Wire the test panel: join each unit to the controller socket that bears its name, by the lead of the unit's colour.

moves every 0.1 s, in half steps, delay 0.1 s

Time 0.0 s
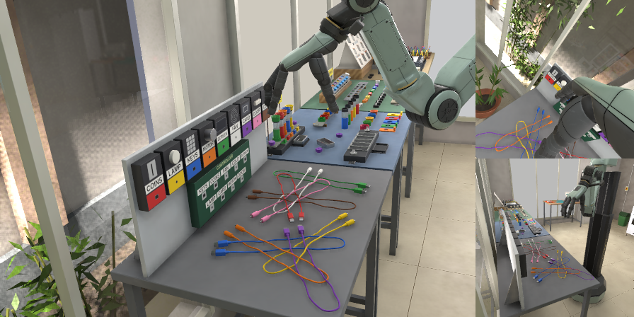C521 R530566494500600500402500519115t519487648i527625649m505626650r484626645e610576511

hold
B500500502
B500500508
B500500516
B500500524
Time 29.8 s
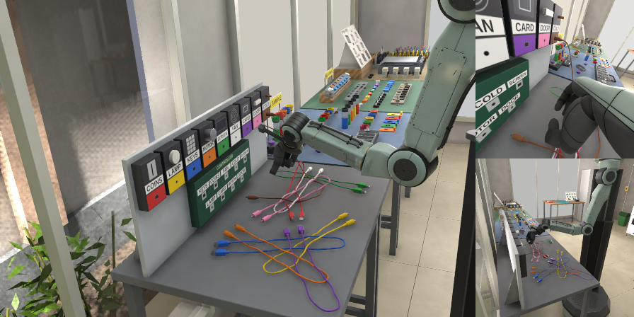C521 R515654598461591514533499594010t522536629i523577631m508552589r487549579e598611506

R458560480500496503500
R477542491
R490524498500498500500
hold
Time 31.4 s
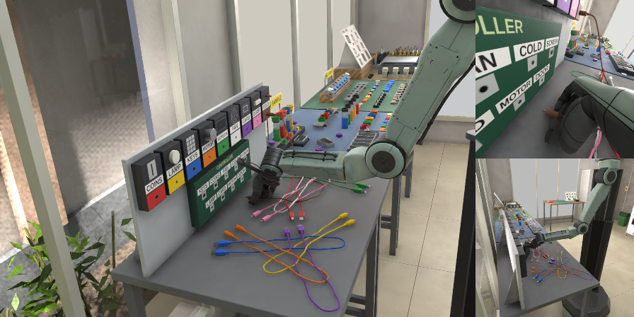C521 R499674597460590514533500595010t522536628i523577631m508552589r487549579e586607512

Rt500499501
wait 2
R500504500t500502501i500497500
Rt500504501i500495500
hold
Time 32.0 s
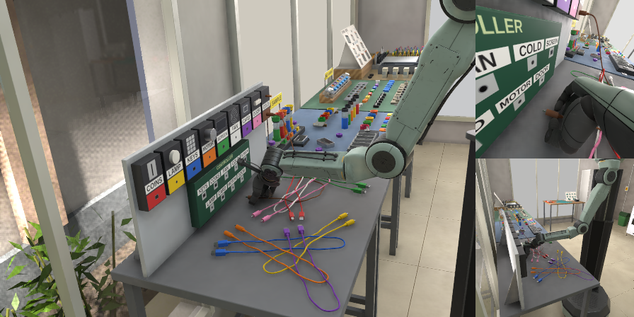C521 R499674597460590514533500595008t522537628i524575630m508552589r487549579e586606512

Ri501495500
Ri501495500
Rt500501500i501495500
Rt500498500i500499500
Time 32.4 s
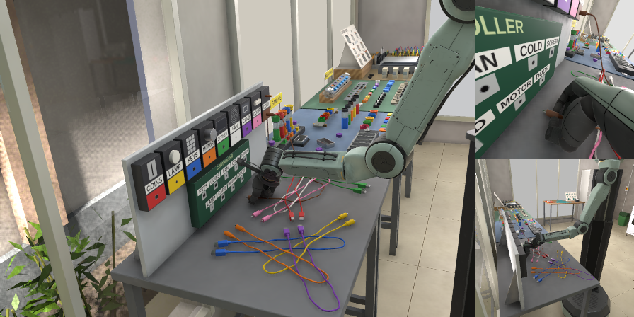C521 R499674597460590514533500595003t523540628i524570631m508552589r487549579e586606512

Rt500506497i501493496m500500498r500500499
Rt501514493i502487491m500500496r500500496
R503502500t502520490i504482489
Rt502520490i504482489m500500496r500500497
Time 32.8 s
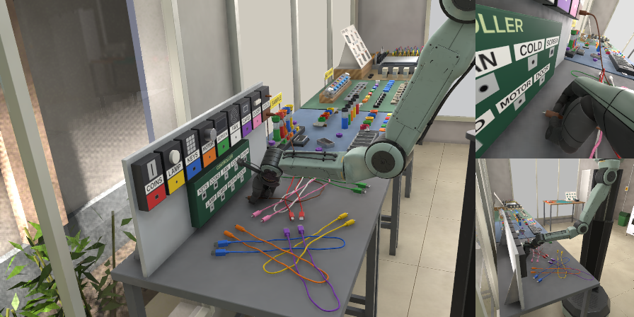C521 R499674597460590514533500595000t523540627i525567629m508552587r487549578e586606512

Rt502518491i503484491m500500496r500500497
Rt502515493i503487493m500500496r500500497
Rt502517492i503485492m500500496r500501497
Rt502519490i503483490m500500496r500501497
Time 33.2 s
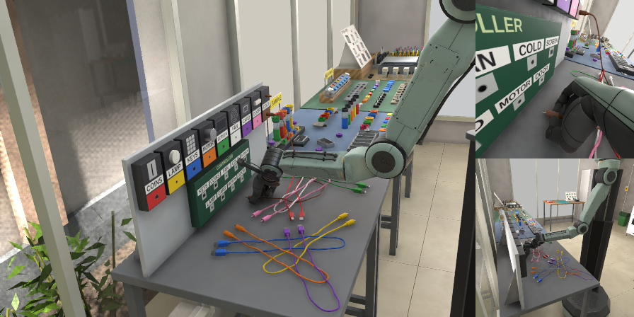C521 R499674597460590514533500595000t523541627i525567629m508553581r487549573e586607512

Rt502520490i504482489m500500496r500501497
R502496499m500501497r500501497
R506490498m500501498
R511476494t502518490i503484490r500501498
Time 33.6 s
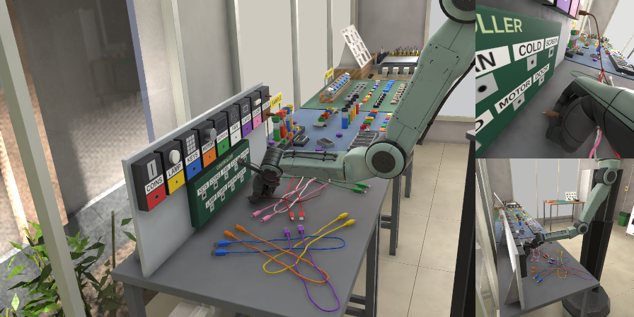C521 R499674597460591514533500595000t522541628i525567629m508553577r487550569e587607512

R519464492t502514493i503487493m500501498r500501498
R529452494500502500500t501510496i501491496m500501498r500501498
R538442499500504500500t502511495i500490495
R549432512500506500500t503513493i500488493
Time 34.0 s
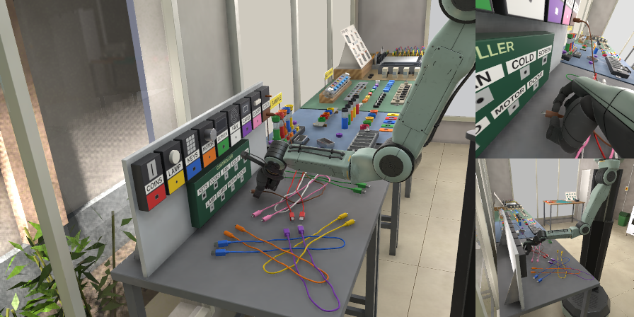C521 R505665596460591515534500594001t521541628i526567630m508555574r486552566e593609508

R559426524500508500500t503515492i502486492m500500501r500500501
R562424537500510500500t503517491i502485491
R561430549499510498500t504519490i503483489
R544444563499510498500t504520489i502482488
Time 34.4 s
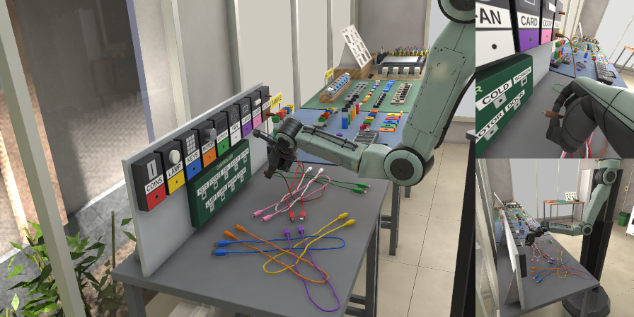C521 R518648602461590517540500592000t522541628i527566630m508555575r486552567e597610509

R524466571500510500500t504522488i503481488
R508510566500510500500
R496552558502510499500
R493582545502512499500
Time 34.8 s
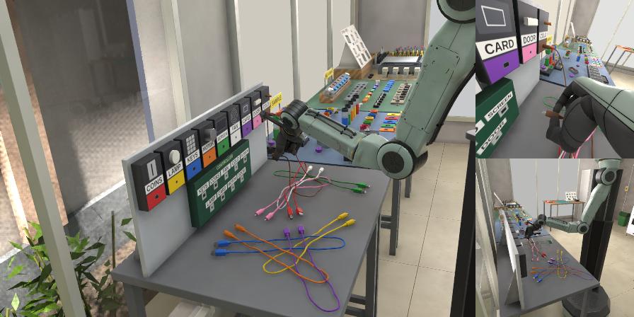C521 R522646616462591519546501589000t522541628i525566630m508555575r486552567e593607517

R493596532502512499500
R494592521503508500500
R496578514501504502500
R498560507
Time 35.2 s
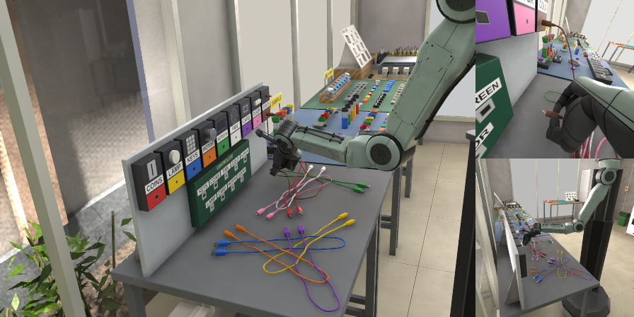C521 R521663623464591522552500585000t522541628i525566630m508555575r486552567e589605521

R500540503500502500500
R500524497
R500510497t504520490i504482490
Rt503516492i503486492m500500499r500501499
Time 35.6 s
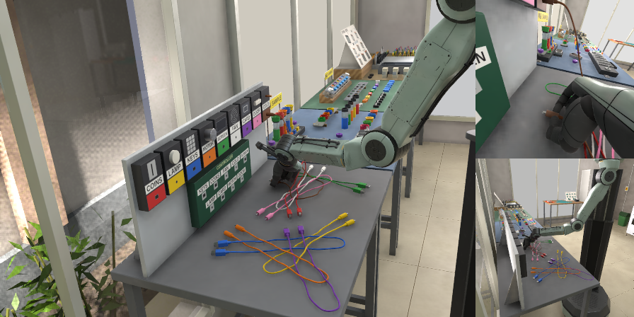C521 R521673624464591522553500585000t522541628i525566630m508555575r486552567e587604523

R500502500t502512495i502490495
Rt502510496i502491496
hold
Rt502511495m500500501r500499501
